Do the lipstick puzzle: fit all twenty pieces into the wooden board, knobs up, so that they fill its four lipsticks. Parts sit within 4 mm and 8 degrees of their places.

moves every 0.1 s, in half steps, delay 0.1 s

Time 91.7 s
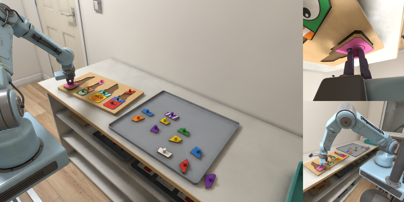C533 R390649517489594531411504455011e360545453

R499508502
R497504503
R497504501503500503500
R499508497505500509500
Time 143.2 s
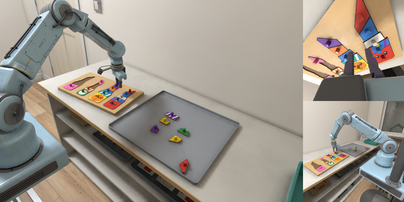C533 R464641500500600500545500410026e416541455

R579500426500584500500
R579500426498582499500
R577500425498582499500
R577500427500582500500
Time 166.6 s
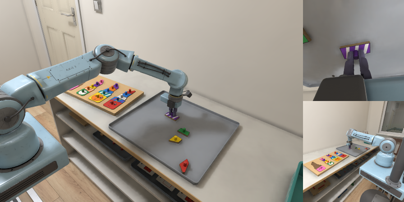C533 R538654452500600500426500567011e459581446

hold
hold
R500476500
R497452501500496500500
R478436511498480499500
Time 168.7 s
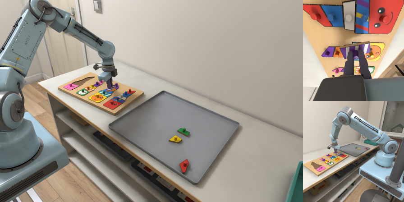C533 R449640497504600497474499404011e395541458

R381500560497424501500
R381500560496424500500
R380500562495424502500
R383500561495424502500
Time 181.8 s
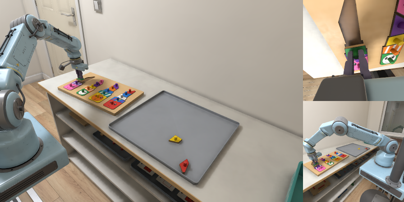C533 R399647532507600496583492445011e378558464

R500508500
R501506498
R499504497
R499504497
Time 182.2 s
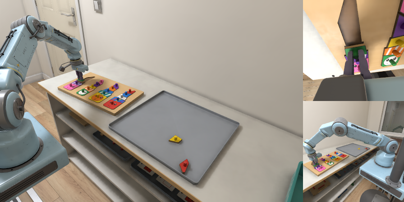C533 R399649532507600496583492445011e378559465

R498504499
R497504501
R497504503
R499506502503500503500
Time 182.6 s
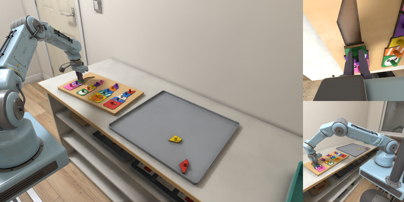C533 R398650532507600496583492445011e378560465

R502508501507500509500
R503508499508500512500
R503504499505500509500
R500502500
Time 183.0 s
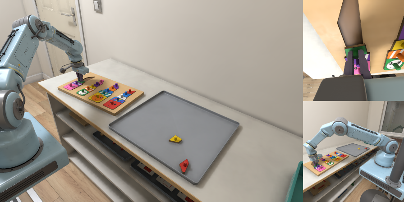C533 R399651532502600500583498445011e381558465

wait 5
R502504501
hold
R502504501500500500500
hold
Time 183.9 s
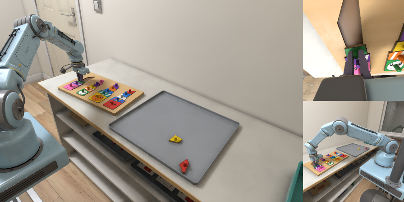C533 R398652532500600500584500445011e382558465

hold
R497504501500500500515
R497504503
hold
hold
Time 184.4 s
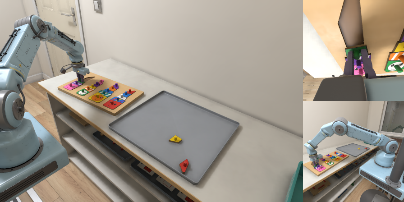C533 R398652532500600500584500445023e382558465

hold
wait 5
R498498499
hold
R500498500
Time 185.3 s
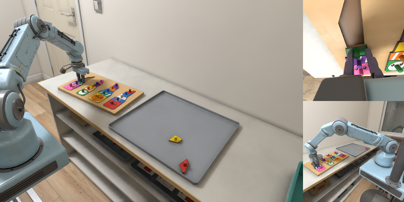C533 R398652532500600500584500445026e382558465

hold
hold
R497474501
R500448500500502500500
R520444476501510498500
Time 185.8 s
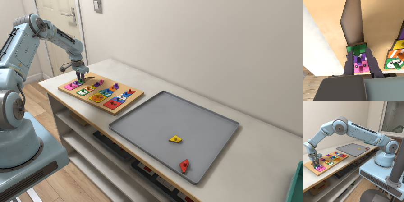C533 R398648533500600501584501445026e382557464

R548460450501518498500
R570476429503528499500
R582490414503536499500
R589498406501538498500
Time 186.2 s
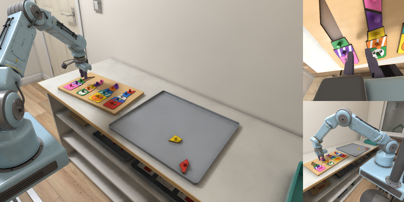C533 R409641521501600502573501432026e384544459

R588500408501538498500
R586500409501538498500e530466478
R587498408501540498500
R587500408499538497500
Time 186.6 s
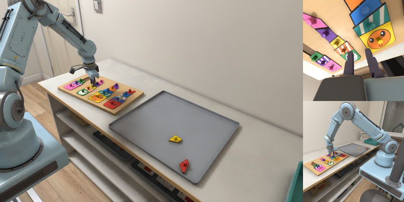C533 R428641500503600502551501414026e391534453

R588500408499538497500
R586500409501538498500
R587498408501538498500
R588498408499538497500
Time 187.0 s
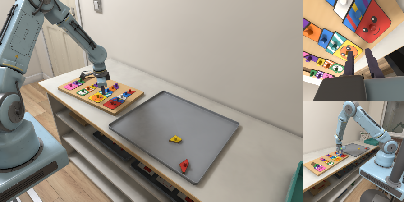C533 R447640480505600502523501403026e402528448

R586500409499538497500
R587500408499538497500
R589500406499538497500e559498483
R586500409499538497500e559502483
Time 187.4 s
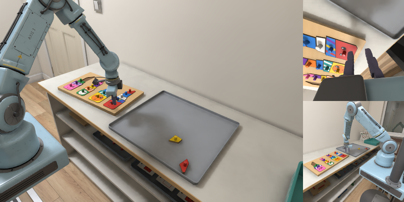C533 R466640460507600500494500400026e415525443

R586500409499538497500e562504480
R587500406499538497500e565508479
R587500406499538497500e565512479
R586500409499538497500e565516479
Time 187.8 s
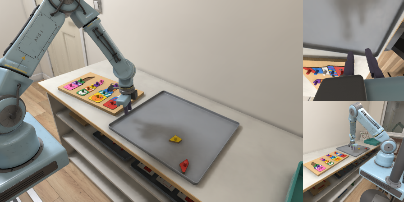C533 R485640439508600497466500406026e428526439

R586500409499538497500e565520477
R587500408499538497500e565524477
R587500406499538497500
R586500409499538497500
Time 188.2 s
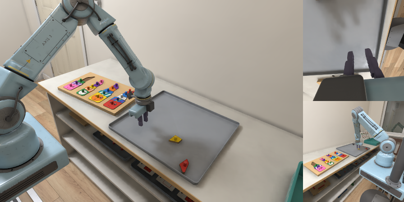C533 R504640419508599494440500420026e443530434

R587500408499538497500
R584500409498538499500
R585500407496538499500
R586500409497538497500
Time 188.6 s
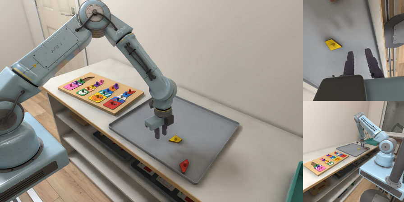C533 R523640399507599490420500440026e458538427

R583502411499538497500
R573510419498538499500
R558520435498536499500
R538530459499532497500
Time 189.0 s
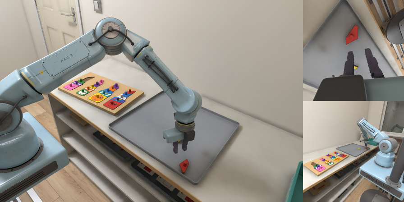C533 R540642380504599487406499466026e472549418

R518532481499524497500
R507520494498514499500
hold
hold
